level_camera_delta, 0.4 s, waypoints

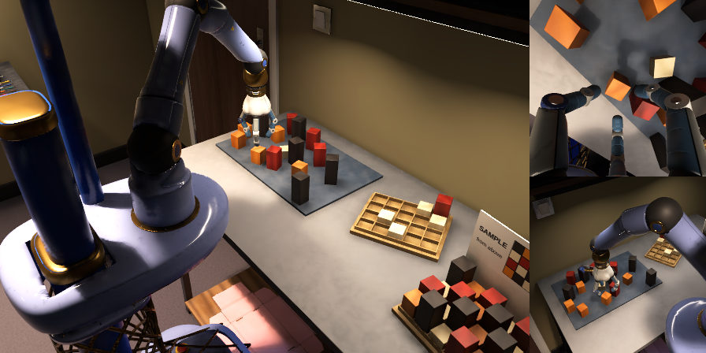R -37 714 1266, 0 100 0, 83 -1 -55, 56, tips 0 -36 146, 31 18 147, -32 18 147. Base. Camera 817, -1 57 82, 100 2 0

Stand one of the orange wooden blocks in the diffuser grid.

R497547498500500500499t500500500i500500500m500500500 B500500500
